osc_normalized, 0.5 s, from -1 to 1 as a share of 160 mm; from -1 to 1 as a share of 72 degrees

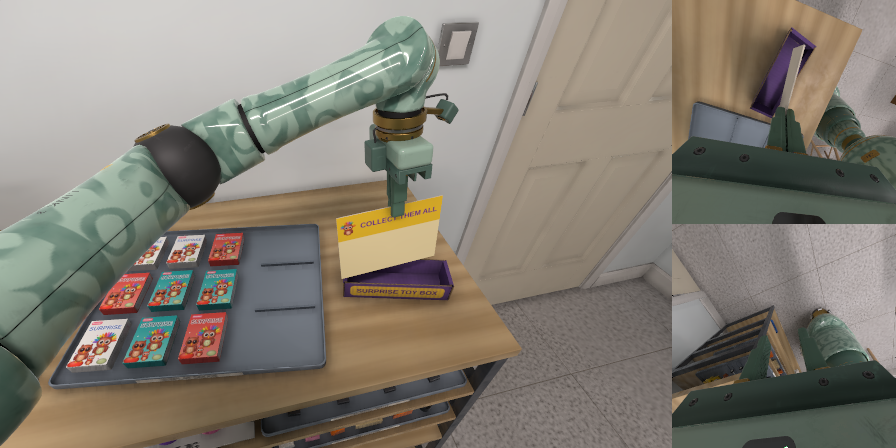R 461 -340 97, 1 0 -100, -89 -45 0, 39. L 556 91 198, -5 -11 -99, -79 -60 11, 0. Base. Head 22 41. Camera 154 31 507, 70 28 -66, 37 -93 0

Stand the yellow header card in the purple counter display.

[0.000, 0.000, 0.000, 0.000, 0.000, 0.000, 0.30, 0.085, -0.112, -0.051, 0.059, -0.026, -0.062, 1.00, 0.000, 0.000, 0.000, 0.000, 0.000]
